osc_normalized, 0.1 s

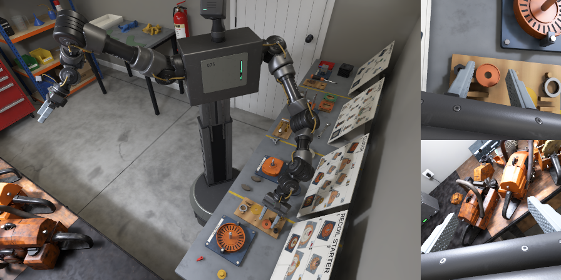R 105 -813 468, 42 -75 -51, -91 -33 -26, 110. L 644 24 48, 26 -47 -84, -84 -54 4, 50. Base. Camera 1098 -299 1100, -69 15 -71, 27 96 -6

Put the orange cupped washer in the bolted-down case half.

[0.000, 0.000, 0.000, 0.000, 0.000, 0.000, -1.00, 0.002, -0.004, -0.033, 0.000, 0.000, 0.000, 0.09, 0.000, 0.000, 0.000]
